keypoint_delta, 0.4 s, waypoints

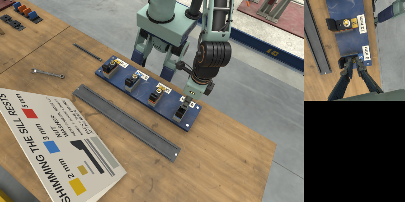R 186 587 305, 1 100 -1, 49 0 87, 12. Base. Camera 689, 7 88 47, 100 -8 0

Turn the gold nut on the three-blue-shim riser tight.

R499500500480500505521500493 B500500500
